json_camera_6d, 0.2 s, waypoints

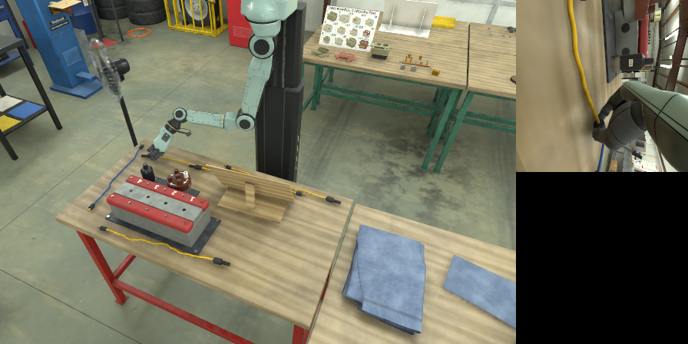R -556 -89 1853, -69 48 54, -11 67 -73, 7, tips 19 37 148, 23 74 150, 8 53 82, -13 48 73. Base. Camera 1186, -2 -74 -67
{"arm": {"position": [-0.556, -0.089, 1.853], "rotation": [0.717, 0.564, 0.411, -0.108, 0.671, -0.733], "gripper": 0.007, "thumb": [0.019, 0.037, 0.148], "index": [0.023, 0.074, 0.150], "middle": [0.008, 0.053, 0.082], "ring": [-0.013, 0.048, 0.073]}, "base": [0.000, 0.000, 0.000]}

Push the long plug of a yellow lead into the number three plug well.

{"arm": {"position": [-0.556, -0.088, 1.853], "rotation": [0.717, 0.563, 0.410, -0.107, 0.671, -0.733], "gripper": 0.000, "thumb": [0.024, 0.070, 0.134], "index": [0.027, 0.041, 0.135], "middle": [0.008, 0.053, 0.078], "ring": [-0.013, 0.050, 0.070]}, "base": [0.000, 0.000, 0.000]}
